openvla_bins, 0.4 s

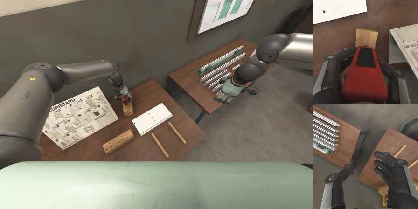R 350 -53 616, 8 31 95, -43 87 -25, 39, tips 0 -29 145, 23 28 147, 0 28 147, -23 28 147. L -243 -36 863, -1 52 85, -95 27 -18, 35, tips 0 24 144, 23 -28 147, 0 -29 146, -23 12 137. Base. Head 0 57. Camera 854, 0 -54 -84

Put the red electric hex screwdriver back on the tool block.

128 128 128 128 128 128 80 128 128 128 128 128 128 128 128 128 128 128 128 128 129 129 128 128 128 76 128 158 143 128 106 135 128 104 136 128 127 128 128 128 128 128 128
